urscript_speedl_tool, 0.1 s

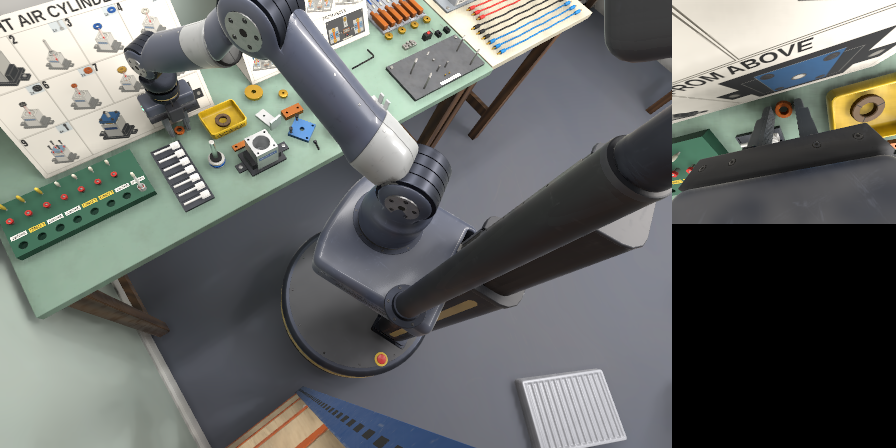R -291 795 578, -1 100 -1, 81 1 59, 31. Base. Camera 1608, 12 91 39, 99 -13 0

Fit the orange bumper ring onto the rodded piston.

speedl(in_tool([0.000, 0.000, 0.000, 0.00, 0.00, 0.00]), a=5)
rq_move(184)
set_base([0.000, 0.000, 0.00])
